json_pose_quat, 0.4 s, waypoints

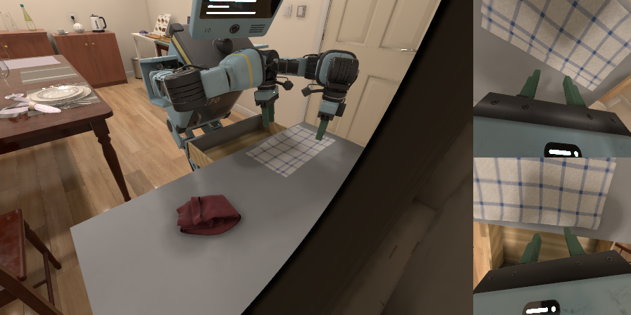R 445 -15 886, 20 1 -98, 36 -93 6, 46. L 622 58 887, -1 -6 -100, -36 93 -5, 46. Base. Camera 930 -599 1253, -61 54 -58, 65 76 2
{"right": {"position": [0.445, -0.015, 0.886], "rotation": [0.013, 0.977, 0.186, 0.101], "gripper": 0.046}, "left": {"position": [0.622, 0.058, 0.887], "rotation": [0.013, 0.181, -0.983, 0.030], "gripper": 0.046}, "base": [0.000, 0.000, 0.000]}

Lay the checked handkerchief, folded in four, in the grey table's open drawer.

{"right": {"position": [0.468, 0.021, 0.882], "rotation": [0.006, 0.994, 0.009, 0.109]}, "left": {"position": [0.634, 0.020, 0.882], "rotation": [-0.003, -0.001, -1.000, 0.003]}}
